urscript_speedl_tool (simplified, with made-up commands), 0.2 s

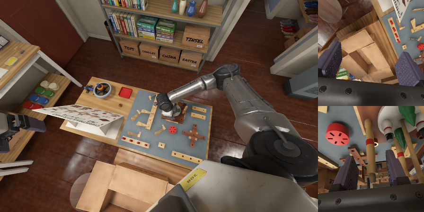R 94 689 222, 40 91 -12, 27 1 96, 50. L -416 331 37, 0 100 0, 82 0 57, 94. Base. Head -35 68. Camera 833, 0 93 38, 100 0 0

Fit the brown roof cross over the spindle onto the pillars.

right: speedl(in_tool([-0.006, 0.000, -0.097, -0.03, 0.00, -0.08]), a=5)
right: rq_move(121)
left: speedl(in_tool([0.000, 0.000, 0.000, 0.00, 0.00, 0.00]), a=5)
left: rq_move(0)
set_base([0.000, 0.000, 0.00])
set_head([0.00, 0.00])
